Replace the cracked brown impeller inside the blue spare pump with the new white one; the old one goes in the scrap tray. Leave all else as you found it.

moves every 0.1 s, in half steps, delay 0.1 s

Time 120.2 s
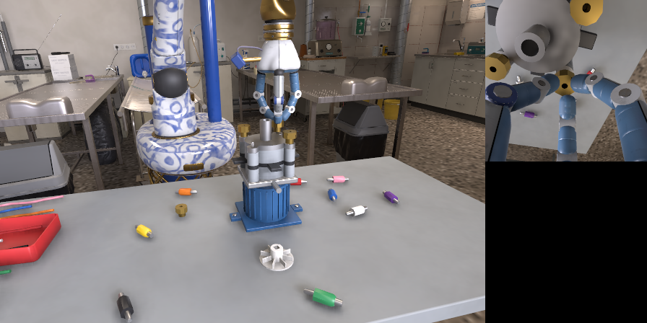C521 R517538410500600500485500599015t500484647i513507646m487510647e459454462

R500508500500430500500i505500502m499499500
hold
R500508500500494500500
Rt500501499m500499499
R500506500t500499499i507501502m498500499
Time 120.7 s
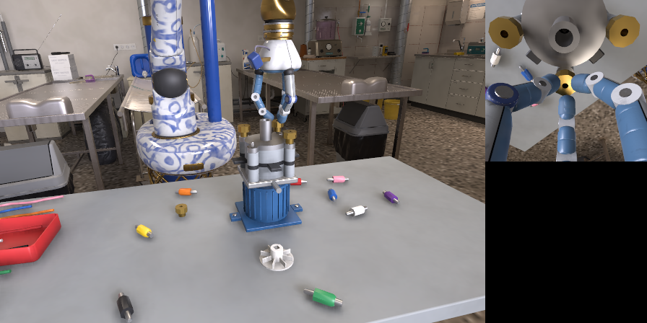C521 R517538410500600500456500590015t500485647i513507646m487509647e458454461

R500498500t500493499i512505502m493503500
R500490498500506500500t500490499i515507501m492504500
R500490498500548500500t500491500i508506500
R500496500500592500500t500496501i500502499
R500498500500612500500t500500501i496500499
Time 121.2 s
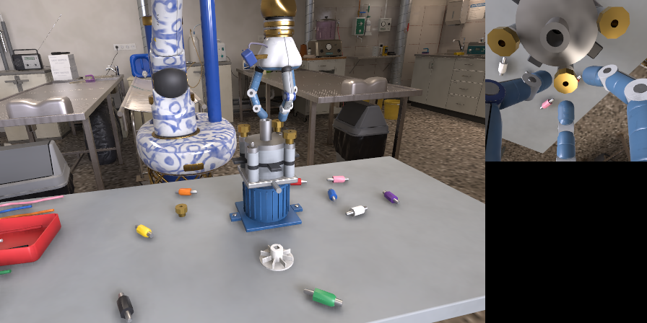C521 R518536410500600500480500598036t500475646i526513648m480512646e458454462

R500498500500616500500
R500500500500614500500
R500500500500616500500
R500500500500618500500
R500500502500616502500
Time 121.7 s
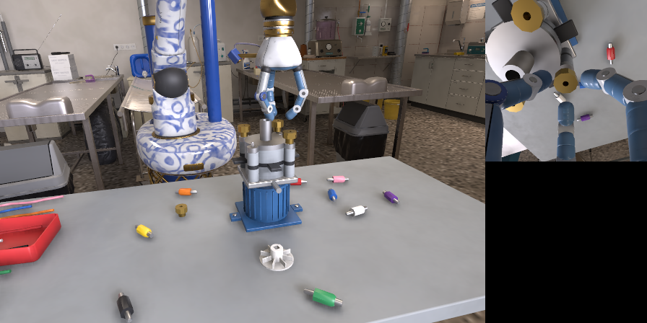C521 R518536410500600501585499553033t500476647i522512647m479512646e462453466

R500500500500614502500
R500498500498616500500
R500498500498618500500
R500502500500608500500
R500514500500566500500
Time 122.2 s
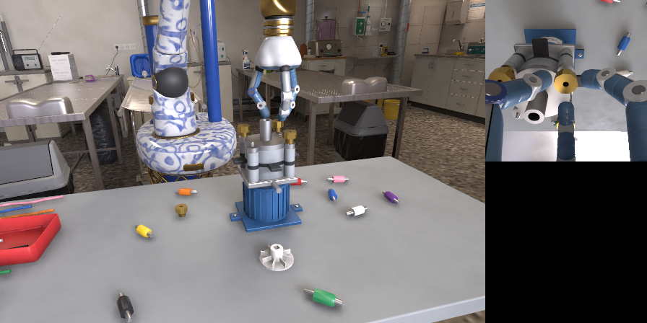C521 R518536410500600500591500459033t500476647i522512647m479512646e464453468

R500522500500522500500t500503500i497499500m502499500
R500518500t500509500i493496500m507496500
R500512500500500500500t500505500i496497500m504498500
Rt500506500i495497500m504498500
Rt500500499i498499500m500500499
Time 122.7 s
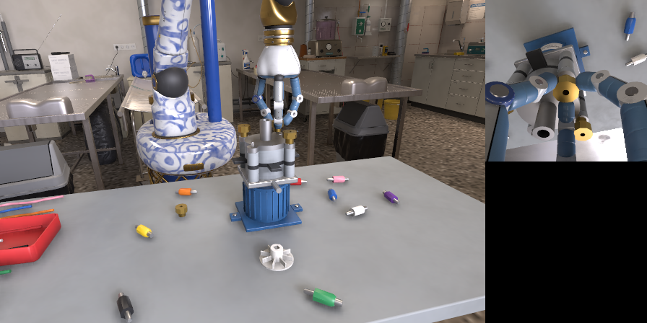C521 R518540410500600500582500442023t500481647i517510647m482511647e466453468

Rt500506497i494496497m507495497
Rt500511495i488493493m513492493
Rm513492494
R500500500500492500500t500510496
R500500500500458500500i490494495
R500500500500422500500i490493495
R500500500500406500500m513493494
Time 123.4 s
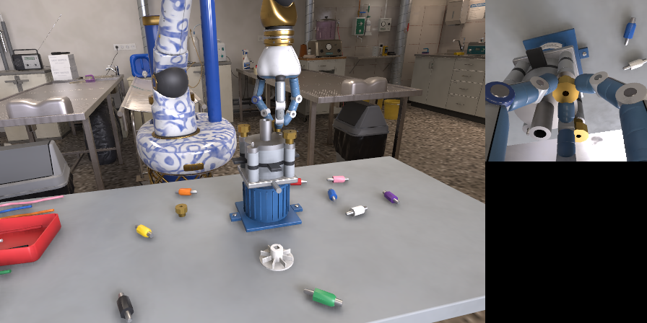C521 R518540410500600500589500454021t500482646i515510646m483510646e465453468

R500500500500404500500t500512495i488491493m514492493
R500500500502402500500t500513494i487490492m516491492
R500498500502410500500t500514494i486490492
R500496500500444500500
R500492500
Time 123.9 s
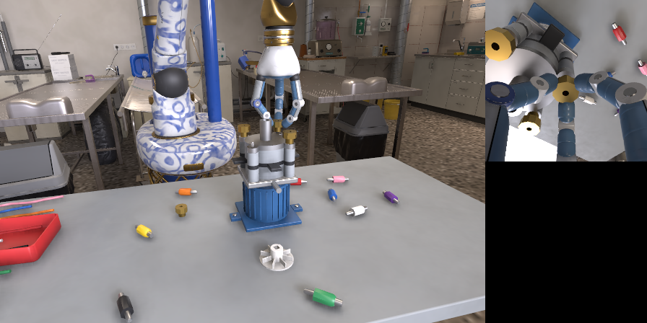C521 R518540410500600500591500541020t500482647i515509646m484510646e463454465

Rt500511495i488492493m513491493
Rt500509496i490493495m510492495
Rt500510496
hold
R500496500
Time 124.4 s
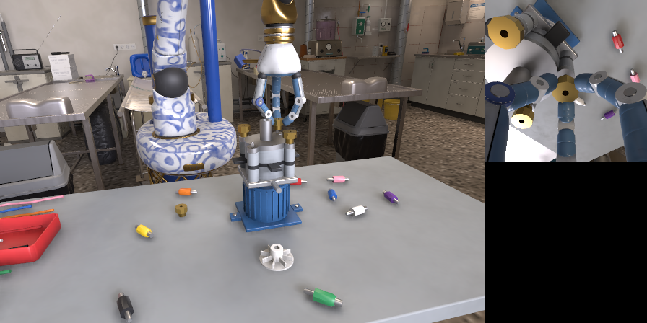C521 R518539410500600500588500548021t500482647i515509646m483510646e462454465

R500478500
R500458502
R498450512500508500500
R495454525500522500500
R490470559500548500500
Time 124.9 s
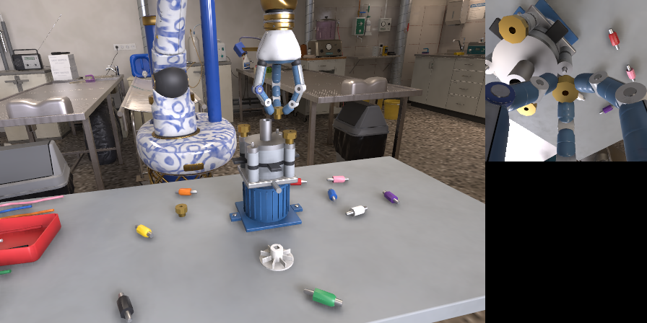C521 R517531412500600500590500544021t500482647i515509646m483510646e461451470

R485490591500574500500t500511495m512492494
R482506607500592500500t500512494i488492493m513491493
R483524601502600500500t500514493i487491492m515490491
R485552583502606500500i486490492m516490491
R489578561502606500500
